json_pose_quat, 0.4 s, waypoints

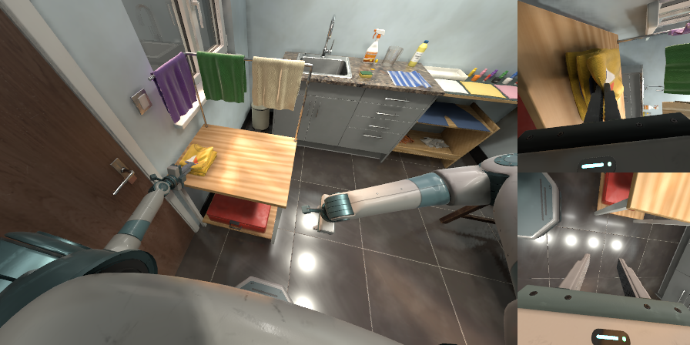R 474 -152 911, 26 0 -97, 97 1 26, 60. L 655 548 865, 93 0 -37, 37 0 93, 5. Base. Head 14 52. Camera 128 20 1619, 59 15 -79, 24 -97 0
{"right": {"position": [0.474, -0.152, 0.911], "rotation": [0.093, 0.697, 0.706, 0.092], "gripper": 0.060}, "left": {"position": [0.655, 0.548, 0.865], "rotation": [0.395, 0.588, 0.584, 0.396], "gripper": 0.005}, "base": [0.000, 0.000, 0.000], "head": [0.246, 0.907]}

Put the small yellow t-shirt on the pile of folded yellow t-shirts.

{"left": {"position": [0.644, 0.548, 0.861], "rotation": [0.401, 0.584, 0.581, 0.400], "gripper": 0.000}, "head": [0.249, 0.907]}
